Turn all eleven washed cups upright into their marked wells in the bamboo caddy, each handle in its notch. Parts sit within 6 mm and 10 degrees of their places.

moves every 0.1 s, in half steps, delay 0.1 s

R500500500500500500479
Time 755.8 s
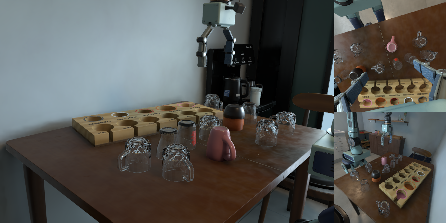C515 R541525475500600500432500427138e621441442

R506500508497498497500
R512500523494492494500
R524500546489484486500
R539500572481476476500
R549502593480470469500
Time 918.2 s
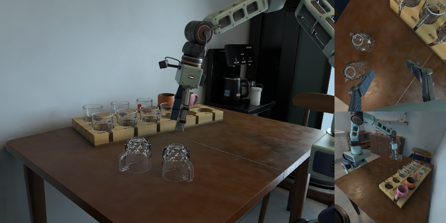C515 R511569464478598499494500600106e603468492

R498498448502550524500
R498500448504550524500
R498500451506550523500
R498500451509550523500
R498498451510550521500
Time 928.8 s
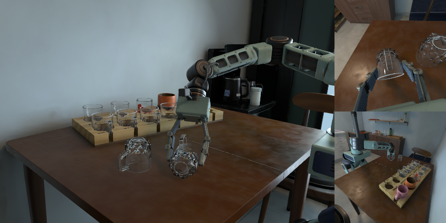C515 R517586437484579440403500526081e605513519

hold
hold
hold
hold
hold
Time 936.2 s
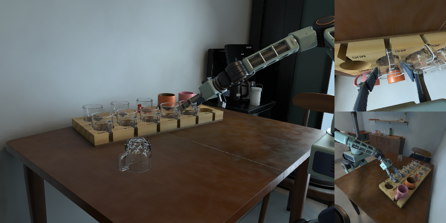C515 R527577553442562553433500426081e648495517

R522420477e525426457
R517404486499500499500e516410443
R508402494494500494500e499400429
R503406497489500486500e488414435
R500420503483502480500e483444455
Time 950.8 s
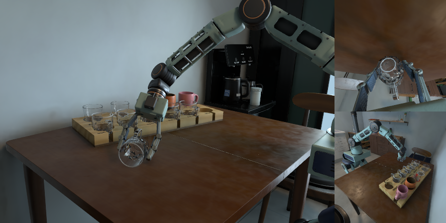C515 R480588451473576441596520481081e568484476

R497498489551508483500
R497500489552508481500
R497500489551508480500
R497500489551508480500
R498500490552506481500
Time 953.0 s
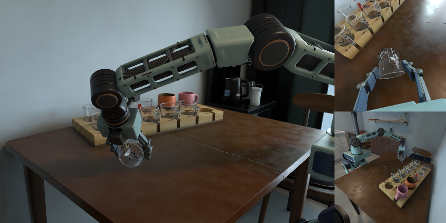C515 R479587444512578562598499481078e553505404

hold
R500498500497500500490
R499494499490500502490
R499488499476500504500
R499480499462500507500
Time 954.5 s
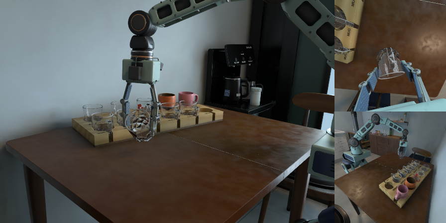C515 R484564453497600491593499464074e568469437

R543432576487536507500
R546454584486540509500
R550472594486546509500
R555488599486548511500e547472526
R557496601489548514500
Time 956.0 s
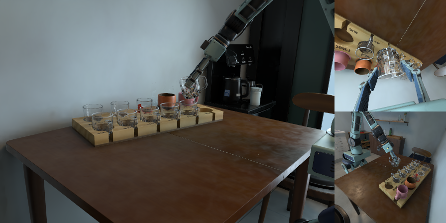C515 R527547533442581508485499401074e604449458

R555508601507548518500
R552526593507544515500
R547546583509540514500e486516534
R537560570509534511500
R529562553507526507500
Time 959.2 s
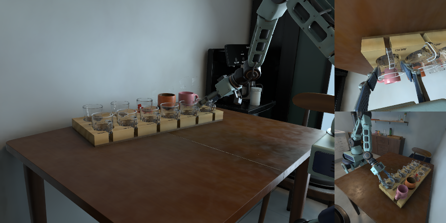C515 R547579569444564552432500426076e590465479

hold
R503496497
R506488494
R511472489
R518454481
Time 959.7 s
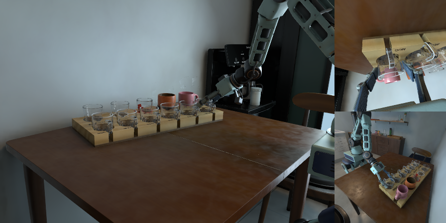C515 R548577568444564552432500426081e591464478

R520438477499500499500
R513424482496500496500
R500428483493500493540
R486440486490500490540
R477450489487500487540
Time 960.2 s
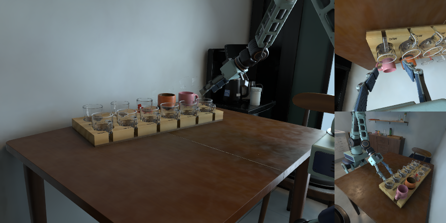C515 R550560563446568550432500426086e603452468

R473452490487500485540e488492466
R472462486484500482534e452504461
R466466480480500480500e439514465
R466466480477500478500e443520478
R456458476474500472500e436532491
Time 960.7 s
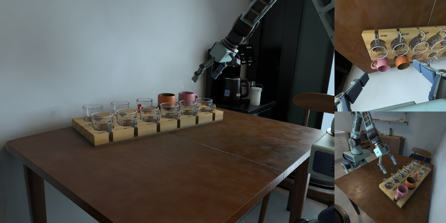C515 R542548559457582538433500426138e598451458

R447452474470502468500e428546508
R450458474471502469500e432550523
R460464478476502473500
R473476485481500482500
R483488492490500490500
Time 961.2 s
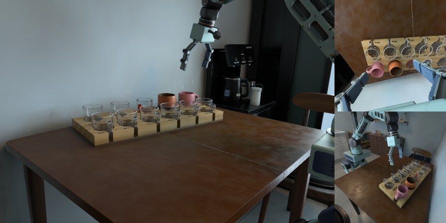C515 R530536553482597517432500427138e581462461

R493496496494500497500
R497498497
hold
hold
hold
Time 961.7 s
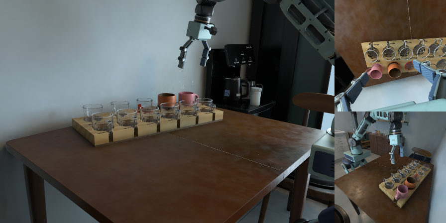C515 R528535552485598513432500427137e579465464

hold
hold
hold
hold
hold
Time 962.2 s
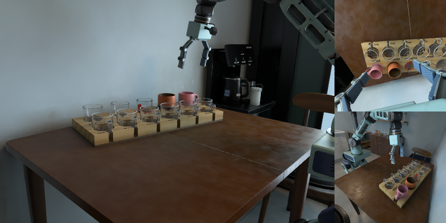C515 R528535552485598513432499427138e579465464

done
